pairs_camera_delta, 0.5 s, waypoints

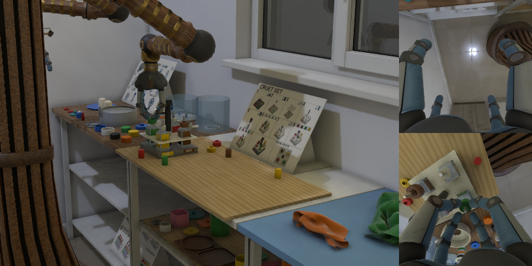R -193 -76 2423, 0 97 25, -73 -17 66, 34, tips 0 -27 179, 26 0 179, 0 27 179, -25 0 179. L -771 -300 2699, 0 97 25, 94 9 -32, 195, tips 0 110 179, 110 0 179, 0 -110 179, -110 0 179. Base. Camera 698, 0 -97 -25

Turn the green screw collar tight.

R: grip=-10 thumb thumb_x=+0 thumb_y=+4 thumb_z=-1 index index_x=-5 index_y=+0 index_z=-2 middle middle_x=+0 middle_y=-7 middle_z=-2 ring ring_x=+7 ring_y=+0 ring_z=-2 | L: position x=+0 y=+0 z=+0
